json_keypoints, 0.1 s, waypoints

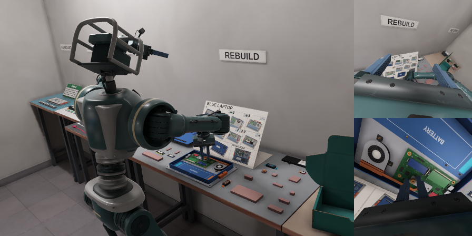R 496 -11 38, -1 -1 -100, -71 70 0, 19. L 425 135 583, 74 -56 -37, -57 -82 11, 110. Base. Camera -556 -1039 811, 61 71 -34, 73 -68 -11
{"right": {"points": [498.1, -9.6, 158.2, 510.4, -24.5, 38.1, 482.6, 2.9, 38.2]}, "left": {"points": [336.1, 202.2, 627.4, 388.0, 81.6, 590.1, 461.5, 187.9, 575.6]}, "base": [0.0, 0.0, 0.000]}

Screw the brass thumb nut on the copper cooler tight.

{"right": {"points": [498.6, -9.4, 158.6, 511.5, -23.7, 38.6, 483.1, 3.1, 38.7]}, "left": {"points": [335.9, 201.7, 627.3, 387.8, 81.1, 590.0, 461.3, 187.3, 575.5]}, "base": [0.2, 0.1, 0.000]}
